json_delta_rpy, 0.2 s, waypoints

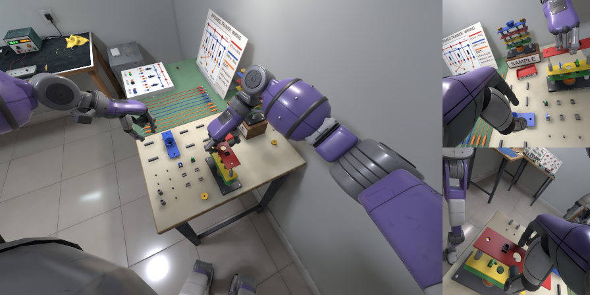R 389 96 164, -4 -2 -100, -65 76 1, 24, tips 16 20 107, 17 73 108, 6 45 63, -10 42 56. L 358 332 201, -7 -16 -98, -91 42 -1, 14, tips 15 -26 124, 15 -68 126, 6 -43 74, -10 -40 66. Base. Camera 93 20 605, 56 16 -82, 27 -96 0

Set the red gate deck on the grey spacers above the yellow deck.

{"right": {"position": {"x": 0.0, "y": 0.0, "z": -6.0}, "rotation": {"roll": 0.1, "pitch": 0.0, "yaw": 0.1}, "grip": 0.10, "thumb": {"thumb_x": 0.0, "thumb_y": 3.7, "thumb_z": -1.3}, "index": {"index_x": 0.7, "index_y": -5.1, "index_z": -1.5}, "middle": {"middle_x": 0.0, "middle_y": 0.1, "middle_z": 0.0}, "ring": {"ring_x": 0.0, "ring_y": -0.8, "ring_z": 0.5}}, "left": {"position": {"x": 0.1, "y": -0.2, "z": 0.0}, "thumb": {"thumb_x": 0.1, "thumb_y": -0.3, "thumb_z": 0.0}, "index": {"index_x": -0.1, "index_y": 1.2, "index_z": -0.1}, "middle": {"middle_x": -0.2, "middle_y": -0.2, "middle_z": 0.3}, "ring": {"ring_x": 0.0, "ring_y": -0.3, "ring_z": -0.4}}, "base": {"forward": -0.1, "left": 0.0, "turn_left": 0.0}}
